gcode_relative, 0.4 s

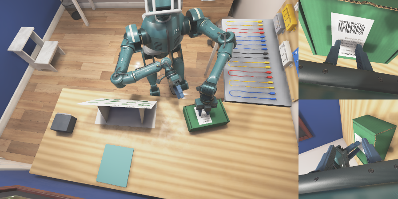R 522 -31 183, 91 16 -39, -38 -7 -92, 60. L 633 81 106, 28 -3 -96, 13 99 0, 34. Base. Camera 883 -205 1035, -42 -1 -91, 22 97 -11

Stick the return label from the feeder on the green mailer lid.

T1 G91 G1 X2.5 Y-16.8 Z20.5 A-0.2 B1.2 C1.5 S59.8
T2 G91 G1 X-20.6 Y1.5 Z7.5
